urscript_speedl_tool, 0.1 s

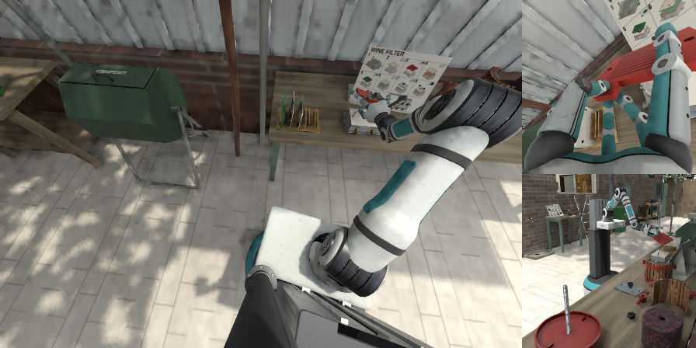R 510 603 683, -3 25 97, -14 96 -25, 7, tips 0 -12 146, 94 -30 144, 5 10 145, -7 8 145, -89 -29 145. Base. Camera 825, 0 90 43, 100 0 0

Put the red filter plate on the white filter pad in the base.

speedl(in_tool([0.115, 0.116, -0.039, 0.42, -0.34, -0.41]), a=5)
rq_move(225)
set_thumb([0.000, 0.000, 0.000])
set_index([0.000, 0.000, 0.000])
set_middle([0.000, 0.000, 0.000])
set_ring([0.000, 0.000, 0.000])
set_little([0.000, 0.000, 0.000])
set_base([0.000, 0.000, 0.00])
